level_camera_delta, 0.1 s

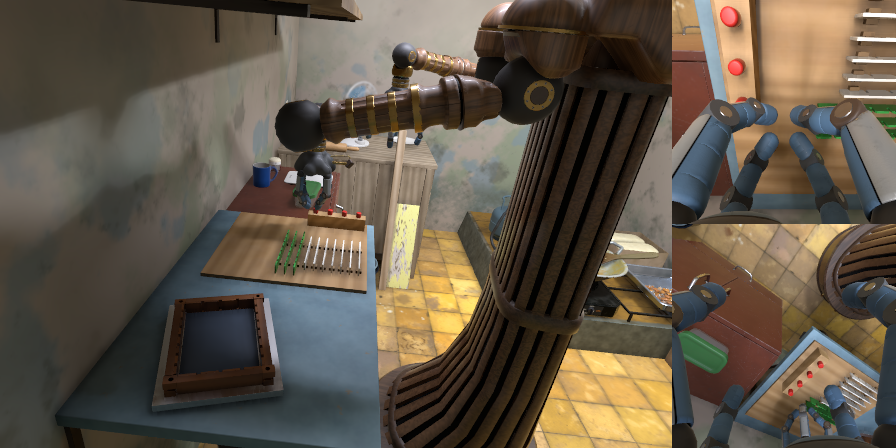R 241 368 1549, 0 100 0, -22 0 -97, 157, tips 0 -89 179, 89 0 179, 0 88 179, -88 0 179. L -30 548 1302, 0 100 -1, 68 -1 -74, 26, tips 0 23 179, 23 0 179, 0 -23 178, -23 0 178. Base. Camera 665, 4 43 90, 100 -8 0

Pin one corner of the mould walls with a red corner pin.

R500500500500500500501t500500500i500500500m500500500r500500500 L508506544501502500501t500500500i500500500m500500500r500500500 B500500500
